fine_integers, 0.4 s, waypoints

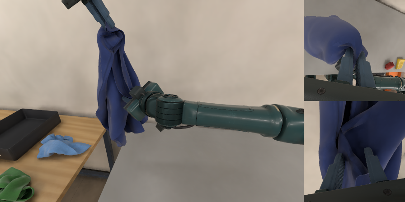R 551 155 611, 72 67 -21, -66 55 -51, 33. L 542 198 826, 34 -41 -85, -4 -91 42, 6. Base. Head 9 29. Camera 120 14 831, 87 13 -48, 15 -99 0
55122,15503,61058,-10806,14183,1405,3338,54171,19760,82551,26620,513,4753,645,0,0,0,1507,4991

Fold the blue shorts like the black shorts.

55120,15504,61057,-10801,14179,1397,1621,54136,19754,82641,26613,476,4806,527,-5,-12,0,1505,4994
